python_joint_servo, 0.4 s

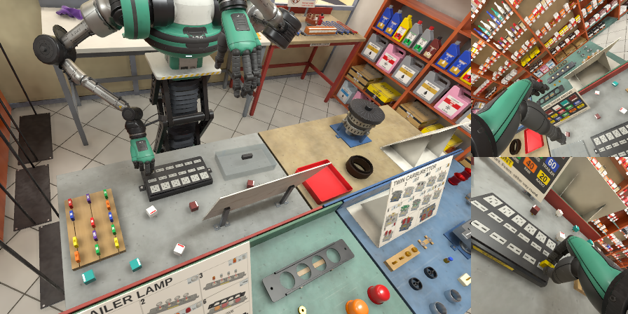R joints -29 54 -19 124 -4 -46 59, 315 -253 56, 8 -1 -100, 100 0 8, 3, tips 13 37 124, 17 55 125, 3 55 125, -10 43 57, -22 42 52. L joints 97 0 -59 76 52 -108 61, 489 -84 555, 0 0 -100, -100 0 0, 96, tips 15 12 123, 21 -106 124, 4 -106 125, -13 -107 122, -28 -104 102. Torso joints 441. Base. Camera 940 -365 871, -52 43 -74, 45 87 19
right.servo_j([-0.503, 0.944, -0.328, 2.173, -0.069, -0.804, 1.021])
right.gripper.move(0.003)
right.move_thumb(0.013, 0.037, 0.124)
right.move_index(0.017, 0.055, 0.125)
right.move_middle(0.003, 0.055, 0.125)
right.move_ring(-0.010, 0.043, 0.057)
right.move_little(-0.022, 0.042, 0.052)
left.servo_j([1.693, 0.005, -1.028, 1.334, 0.899, -1.890, 1.068])
left.gripper.move(0.096)
left.move_thumb(0.015, 0.012, 0.123)
left.move_index(0.021, -0.106, 0.124)
left.move_middle(0.004, -0.106, 0.125)
left.move_ring(-0.013, -0.107, 0.122)
left.move_little(-0.028, -0.104, 0.102)
torso.move(0.441)
base.move(0.000, 0.000, 0.000)

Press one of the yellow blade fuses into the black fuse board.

right.servo_j([-0.487, 0.919, -0.349, 2.130, -0.083, -0.785, 1.014])
right.gripper.move(0.000)
right.move_thumb(0.019, 0.073, 0.107)
right.move_index(0.020, 0.036, 0.116)
right.move_middle(0.005, 0.038, 0.116)
right.move_ring(-0.010, 0.043, 0.056)
right.move_little(-0.022, 0.042, 0.051)
left.servo_j([1.694, 0.001, -1.030, 1.323, 0.898, -1.885, 1.063])
